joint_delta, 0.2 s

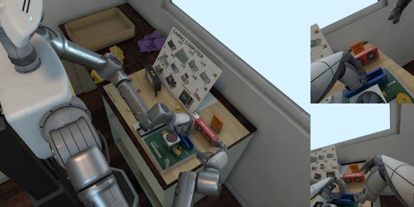R joints -1 66 -34 117 37 -15 79, 530 -305 185, 13 75 -64, 99 -17 0, 69, tips 12 8 134, 26 94 136, 7 94 135, -11 43 71. L joints 44 10 -85 86 1 -69 103, 545 -154 67, 5 -22 -97, -100 5 -6, 0, tips 17 -42 133, 25 -58 135, 6 -58 135, -11 -46 60. Torso joints 886. Base. Camera 81 -602 1133, 33 51 -79, 84 -53 0

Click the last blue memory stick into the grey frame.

R500499500499500500500500t500500500i499501500m500501500r500500500 L500501501503501498500508t500501500i499489500m500489500r500500500 B500500500
